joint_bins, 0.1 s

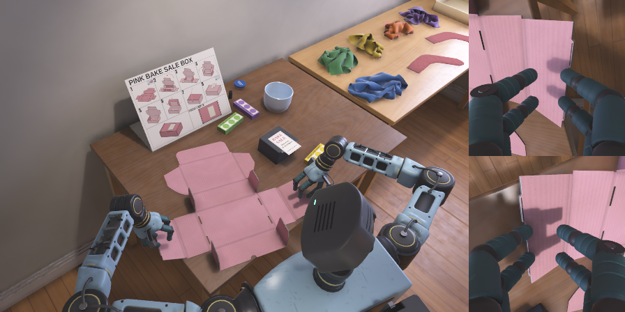R joints 87 72 -94 106 105 -71 -57, 453 -257 54, 2 37 -93, 3 93 37, 25, tips 18 -23 132, 19 18 131, -19 18 131, -19 -23 132. L joints 85 69 -92 101 106 -74 -63, 465 266 55, 0 -37 -93, 2 93 -37, 24, tips 18 22 132, 19 -18 131, -19 -18 131, -19 22 132. Torso joints 593. Base. Camera -149 364 1093, 60 -32 -73, -41 -91 7

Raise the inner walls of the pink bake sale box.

130 125 130 130 128 126 134 23 128 128 128 128 128 128 128 128 128 128 129 128 130 125 130 130 128 126 134 20 128 127 128 128 128 128 128 128 128 128 127 127 128 128 128 128
